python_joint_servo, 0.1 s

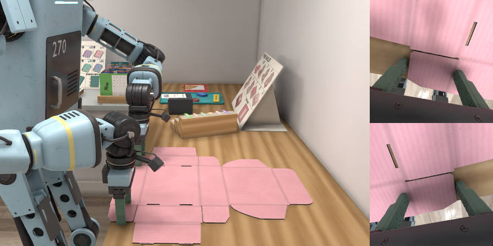R joints 19 50 -39 116 48 -89 41, 307 -288 14, -1 3 -100, 7 -100 -3, 80. L joints 64 20 -98 106 55 -80 95, 288 27 14, 0 -3 -100, 5 -100 3, 80. Torso joints 519. Base. Camera 504 -1066 494, -6 95 -31, 100 7 1
right.servo_j([0.340, 0.875, -0.685, 2.024, 0.832, -1.553, 0.707])
right.gripper.move(0.080)
left.servo_j([1.126, 0.343, -1.714, 1.857, 0.963, -1.393, 1.653])
left.gripper.move(0.080)
torso.move(0.519)
base.move(0.000, 0.000, 0.000)

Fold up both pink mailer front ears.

right.servo_j([0.344, 0.862, -0.691, 2.028, 0.828, -1.559, 0.716])
left.servo_j([1.125, 0.325, -1.710, 1.845, 0.964, -1.396, 1.656])
